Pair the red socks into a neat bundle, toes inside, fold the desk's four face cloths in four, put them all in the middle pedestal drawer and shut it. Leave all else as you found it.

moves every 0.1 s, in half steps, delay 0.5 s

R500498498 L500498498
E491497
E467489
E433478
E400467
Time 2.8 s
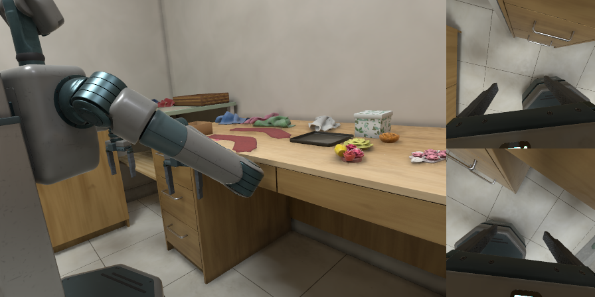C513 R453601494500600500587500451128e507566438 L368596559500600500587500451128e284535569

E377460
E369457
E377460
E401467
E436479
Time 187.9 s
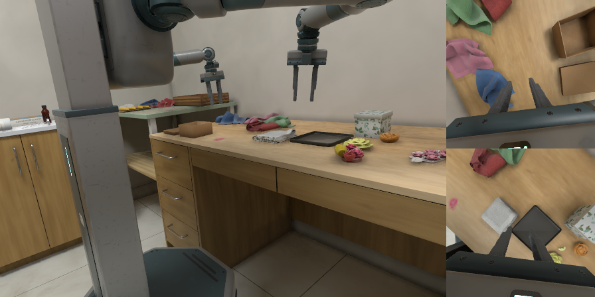C513 R571520501496598519596509473048e579452403 L487525633507600502413507451047e398459620

L501526537502520501500
L499528536502518501500
L500528534502514501500
L500528531502512501500
L500530528502510501500
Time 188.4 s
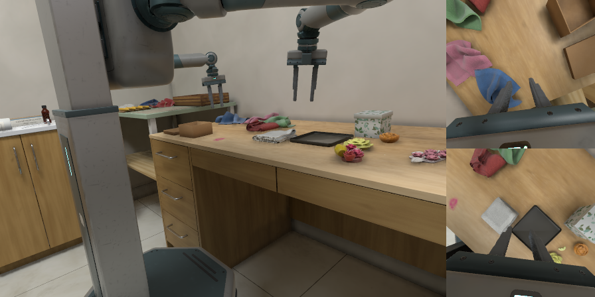C513 R571519501496598519596509473048e580452403 L488531643505600500405505469047e402460620

L501530524
L501532521500504500500
L500534518500502500500
L500538518
L500542516
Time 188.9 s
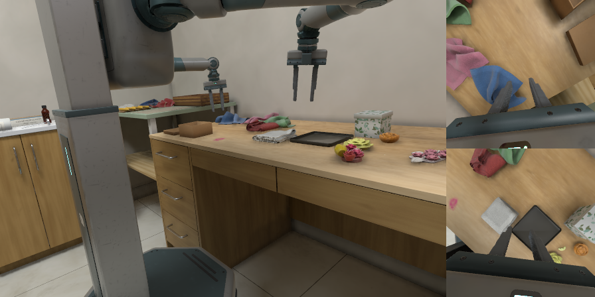C513 R571520501496598519596509473048e580452403 L488537650504600500402504479047e406463620

L500548513
L500552510
L500550510
L499536507
hold
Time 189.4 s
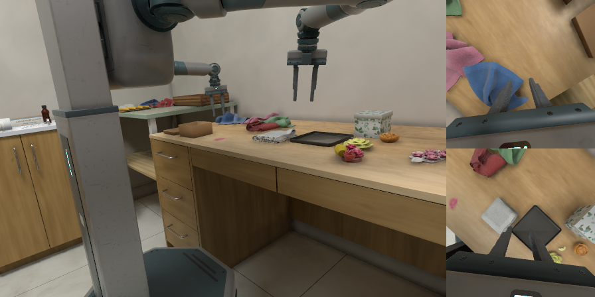C513 R571519501496598519596509473048e579452403 L489545655504600500402504481047e409466619

hold
hold
hold
L500500497
L500502497
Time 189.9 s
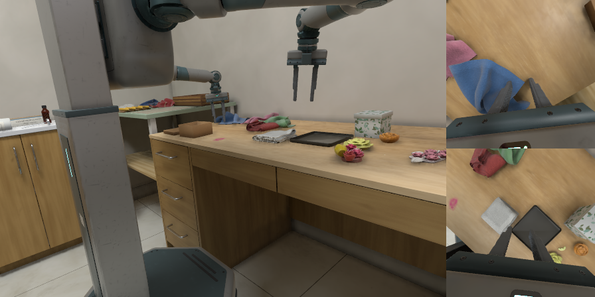C513 R571520501496598519596509473048e579452403 L489555657504600500402504481047e412471617

L500504497
L498504499
L498504499
L498504499
L498506499
L498506499
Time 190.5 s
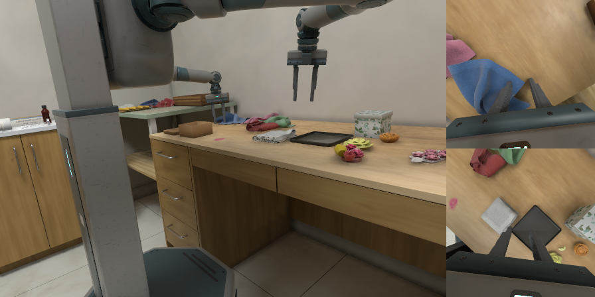C513 R571520501496598519596509473048e579452403 L489555657504600500402504481047e412471617

L501506498
L504506498
L506504499500500500494
L508504499
L508504499500500500494
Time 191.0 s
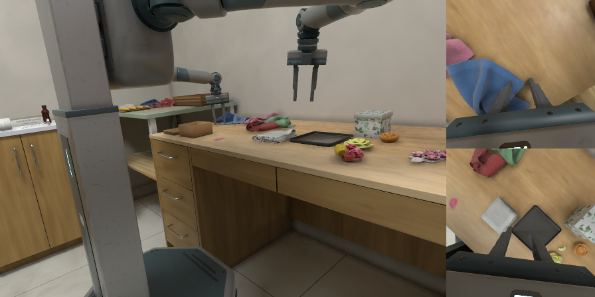C513 R571519501496598519596509473048e579452403 L489556657504600500402504481047e412472617

L508504499501500498500
L508504499500500497494
L508504499
L508502499500500497494
L508502499
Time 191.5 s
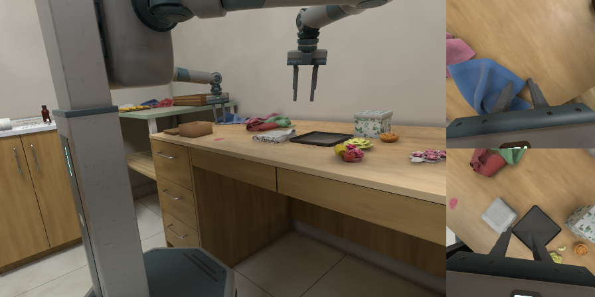C513 R571520501496598519596509473048e580452403 L490557657504600500402504481035e414472617

L508504499503500497494
L510504500501500496500
L508504499501500496494
hold
L501502498500500500497
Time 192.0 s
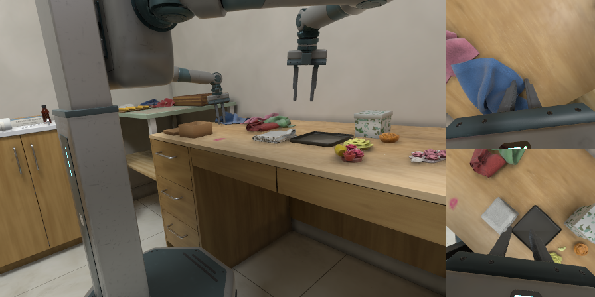C513 R571520501496598519596509473048e580452403 L492556658507600500402506481022e414472617

L500504497
L497504497500502500497
hold
L497504497
hold
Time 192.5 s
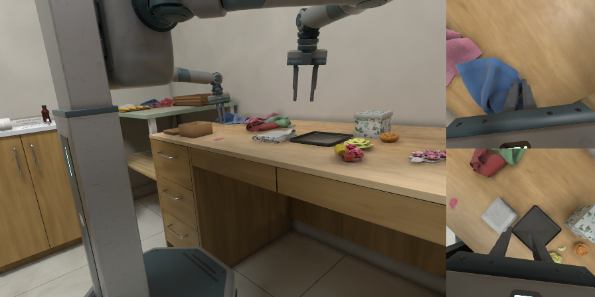C513 R571519501496598519596509473048e580452403 L494556658509600501402509481006e414472616

hold
L497506497499500502504
hold
hold
hold
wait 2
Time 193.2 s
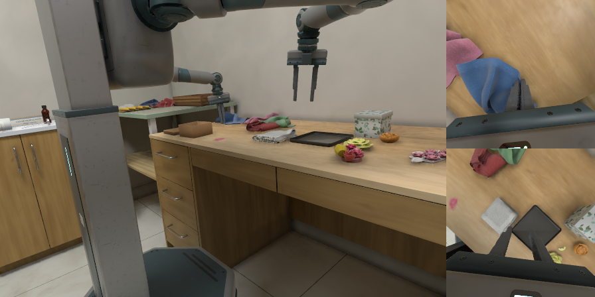C513 R571519501496598519596509473048e580452403 L494556658509600501402509482004e414473616

R493494505503498500496 L497472497498494499500
R487492510508496499500 L497440495500490497500
R481488513511496499494 L495410493499484494500
R479486513513496497500e499498492 L495398491498484493500
R479484513513496497500e499498494 L496396489496482492500
R480486515514496499500e499498489 L499398486495480493500
R482488516514496499500 L501400480495478491500
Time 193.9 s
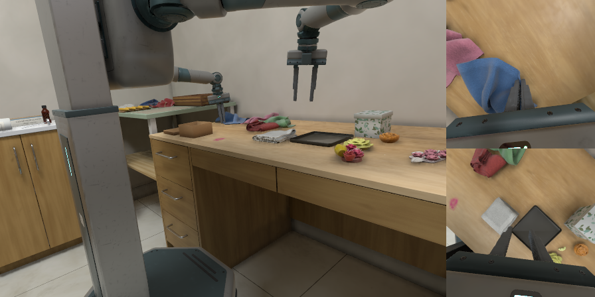C513 R571519502496598521596510474044e579452403 L494553658510600501403510479004e413471617

R482486516514496499500 L502400476495476491500
R480486515515494497500 L504400470495474491500
R479486513515494497500 L507400467495472491500e481466505
R479486513515496497500 L508402462495472491500e479466503
R479486516514496499500 L510404459495472488500e483468504
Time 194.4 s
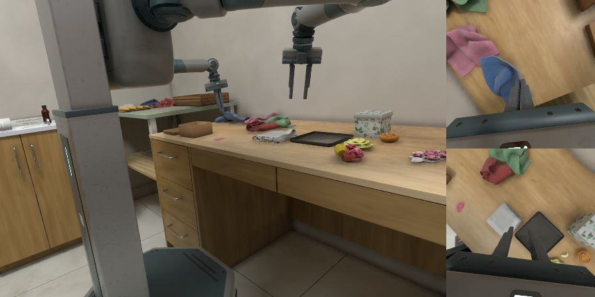C513 R567517505497595530597510478040e579452401 L493532656515599501407514466004e405463620

R479486516514496499500 L510408456495472488500e482470503
R478484518515494497500 L510410454495470488500
R478484518518494497500 L509410451495468488500
R476484519518494497500 L510408446495468488500
R474484520518494497500 L513406441495468488500
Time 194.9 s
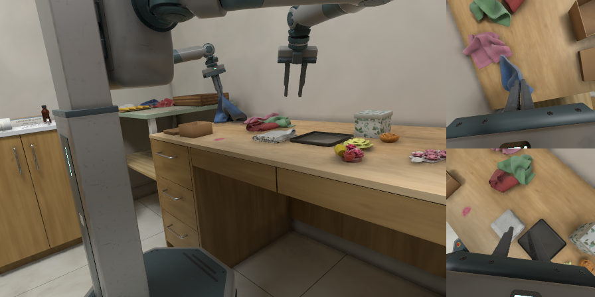C513 R563514509497592539598511482040e578452398 L495512649522598502417520448004e399456621

R472482521518494497500 L512404435493466486500
R471482523520494498500 L514406429493464486500
R472480521520494498500 L515408425494464485500
R471480523521492497500 L515416422493464486500
R471480523521492497500 L516424420494464485500e513468500
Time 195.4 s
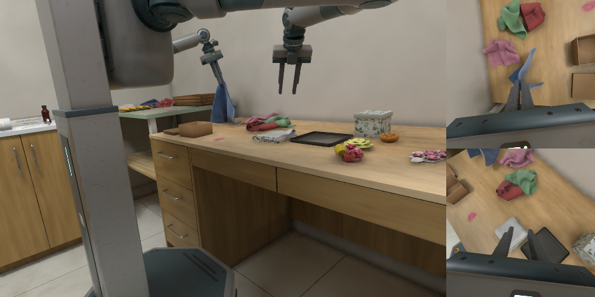C513 R558511513497587550599510487040e578454396 L497493639530595504433524430004e396450621

R471480523521492497500 L518436419493464486500e517474501
R471482523521494497500 L518448419493464486500e523480501
R471480523521494497500 L520458418491464485500e531486500
R470480524521492497500 L523468415493462484500e537488499
R470480524523492498500 L527472414493460484500
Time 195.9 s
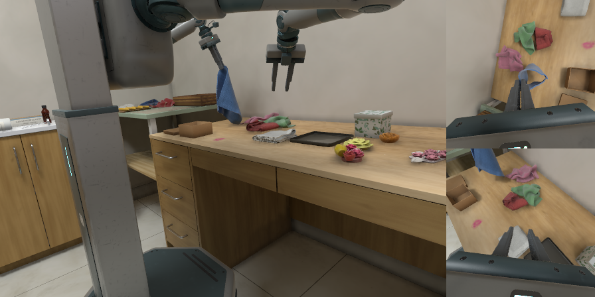C513 R552507518497579562599509494040e577457395 L501475623538592509456527414004e396444621

R470478524523492498500 L529476408493460484500
R468478523523492498500 L531480406493460484500
R468480523521492497500 L531482406494460485500
R470482524521494497500 L528484412494462485500
R471482523521494497500 L526486418493466486500
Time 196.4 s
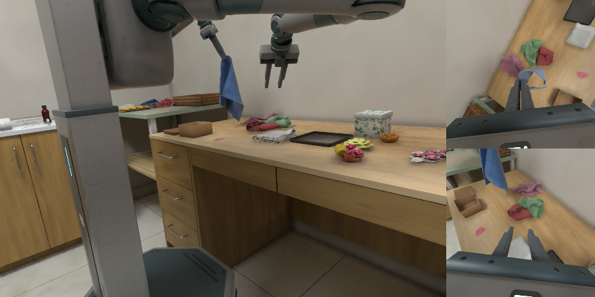C513 R546504524495569572600507500040e577460394 L505466606545588516484526405004e402440621

R474482520518494497500 L520490431495470488500
R476484517517494498500 L516492443495474491500e554472488
R479486516515496497500 L510494456496480492500e539466488
R480486515513496497500 L507494467496482492500e526468490
R481488513513496497500 L503498474497486495500e522480492
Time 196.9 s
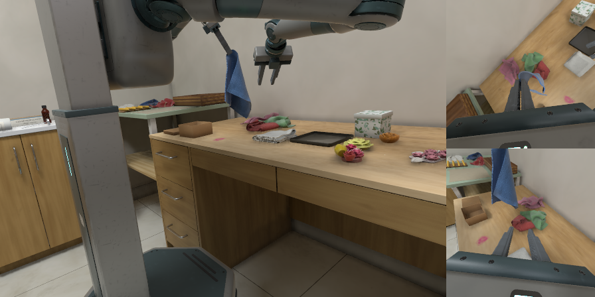C513 R540500529492557582600505506040e576466395 L512462587548584526514522403004e418437619

R483488512510496498500 L503500477497486495500e525488492
R487490510508498499500 L501498480498488496500e522486492
R488492508508498499500 L501498483498490496500e514480493
R489494507508498499500 L500498487500492497500e505478497
R489494507 L500498490e503480497
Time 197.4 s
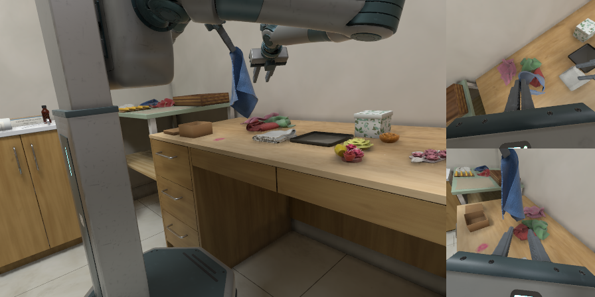C513 R536497532490548587599502510040e575470396 L514462578549582531530518406004e427431617

Le501488498
L497498497498498499500
hold
hold
hold
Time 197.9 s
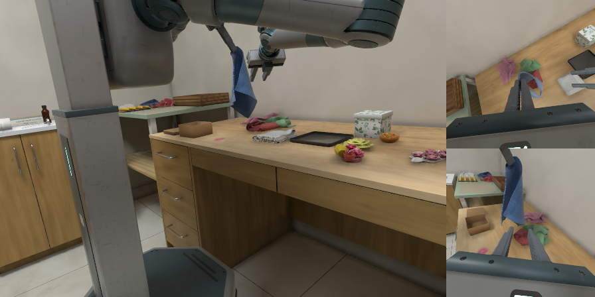C513 R534496534489543590599500512040e574473396 L515462575548581534536516408004e430427615

L498498499
hold
hold
L497498500
hold
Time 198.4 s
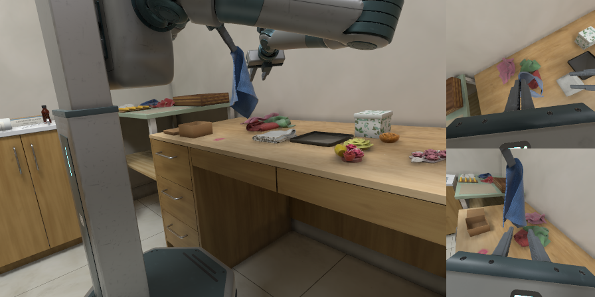C513 R534495535489543590599500512040e574473397 L515462575549581533537516408004e429426615

hold
hold
hold
hold
hold
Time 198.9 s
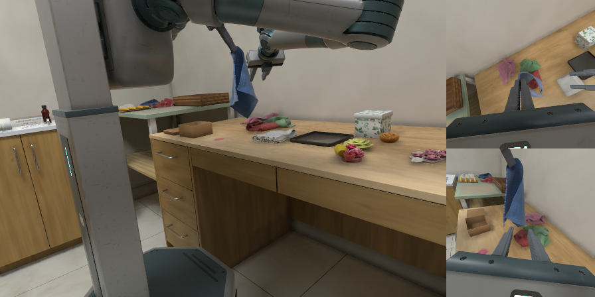C513 R534495535489543590599500512040e574473397 L515462575548581533537516408004e429426615

hold
hold
hold
hold
hold
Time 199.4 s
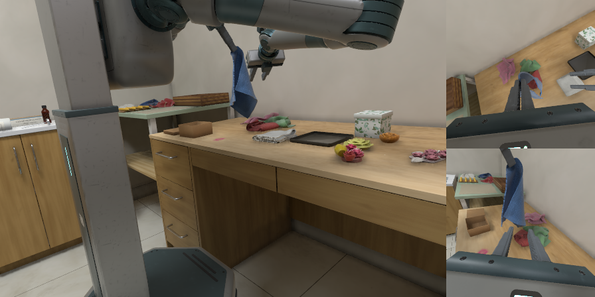C513 R534495535489543590599500512040e574473397 L515462575548581533537516408004e429426615

hold
hold
hold
hold
hold
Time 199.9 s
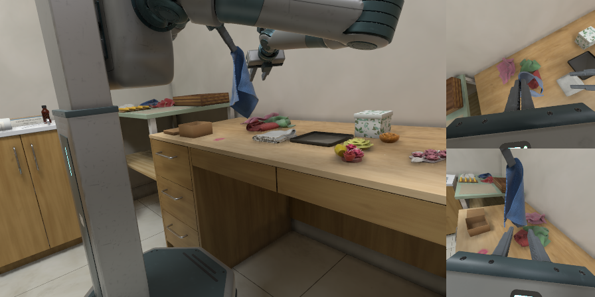C513 R534495535489543590599500512040e574473397 L515462575548581533537516408004e429426615

hold
hold
hold
hold
hold
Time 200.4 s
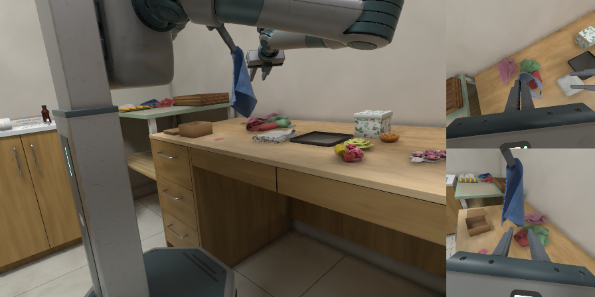C513 R534495535489543590599500512040e574473397 L515462575548581533537516408004e429426615

hold
hold
hold
hold
hold
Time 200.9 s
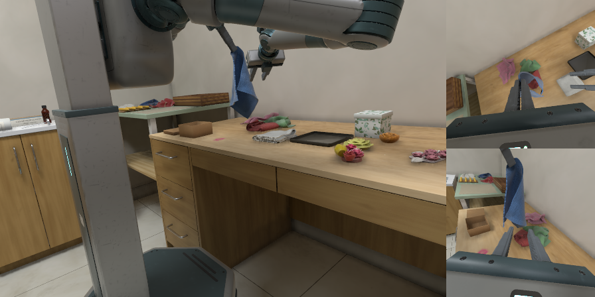C513 R534495535489543590599500512040e574473397 L515462575548581533537516408004e429426615

hold
hold
hold
hold
hold
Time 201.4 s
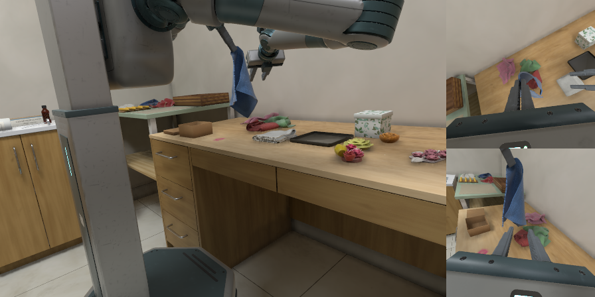C513 R534495535489543590599500512040e574473397 L515462575548581533537516408004e429426615

hold
hold
hold
hold
hold
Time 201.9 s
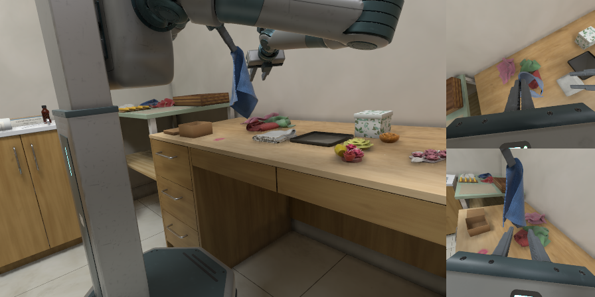C513 R534495535489543590599500512040e574473397 L515462575548581533537516408004e429426615

hold
hold
hold
hold
hold
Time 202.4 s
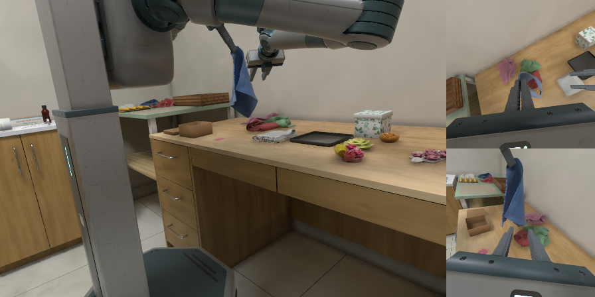C513 R534495535489543590599500512040e574473397 L515462575548581533537516408004e429426615

hold
hold
hold
hold
hold
